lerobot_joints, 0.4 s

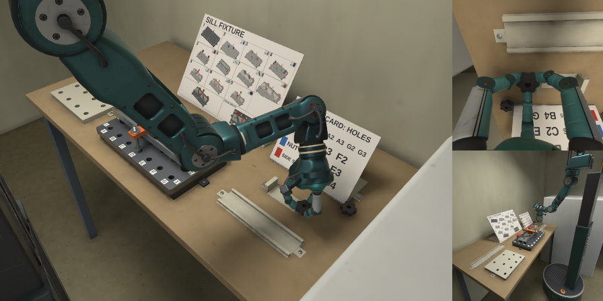R joints 7 25 70 -40 -103 -84, 495 -120 62, 0 -1 -100, 34 94 -1, 27, tips 0 -21 152, 19 11 152, -18 11 152. Torso joints 809. Base. Camera -11 -527 776, 42 63 -66, 84 -55 1
{"j1.pos": 6.6, "j2.pos": 25.4, "j3.pos": 70.5, "j4.pos": -40.5, "j5.pos": -103.1, "j6.pos": -83.7, "grip.pos": 18, "thumb_x.pos": 0.0, "thumb_y.pos": -21.4, "thumb_z.pos": 151.8, "index_x.pos": 19.5, "index_y.pos": 11.2, "index_z.pos": 151.8, "middle_x.pos": -18.3, "middle_y.pos": 10.6, "middle_z.pos": 152.1, "t1.pos": 808.7, "forward.pos": 0.0, "left.pos": 0.0, "turn_left.pos": 0.0}

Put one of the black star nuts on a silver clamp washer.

{"j1.pos": 5.4, "j2.pos": 24.1, "j3.pos": 74.2, "j4.pos": -41.0, "j5.pos": -103.4, "j6.pos": -87.1, "grip.pos": 8, "thumb_x.pos": 0.0, "thumb_y.pos": -6.4, "thumb_z.pos": 145.9, "index_x.pos": 2.0, "index_y.pos": 1.3, "index_z.pos": 142.9, "middle_x.pos": 0.2, "middle_y.pos": -0.4, "middle_z.pos": 142.1, "t1.pos": 808.6, "forward.pos": 0.1, "left.pos": 0.0, "turn_left.pos": 0.0}
